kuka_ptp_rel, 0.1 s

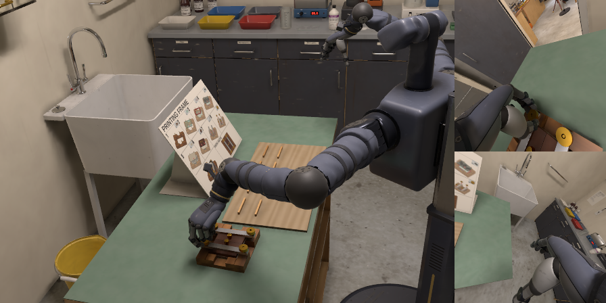R joints 96 54 -63 108 -106 96 -131, 538 -247 292, 0 0 -100, 100 0 0, 96, tips 15 -12 123, 21 106 124, 4 106 125, -13 107 122, -28 104 102. L joints 63 109 -80 118 52 -79 103, 312 618 58, -1 1 -100, -10 -99 -1, 17, tips 15 -30 124, 25 -61 126, 6 -63 125, -10 -40 63, -21 -39 57. Torso joints 661. Base. Camera -607 1228 966, 68 -54 -50, -65 -75 -8

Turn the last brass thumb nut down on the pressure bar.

R: PTP_REL {A1 0.01, A2 -0.06, A3 -0.02, A4 -0.04, A5 -0.02, A6 0.01, A7 0.00}
L: PTP_REL {A1 0.74, A2 3.05, A3 -1.88, A4 0.07, A5 0.39, A6 9.27, A7 -10.66}
L: GRIP(2.5)
L: SET_little({little_x 0.3, little_y 0.0, little_z -0.9})
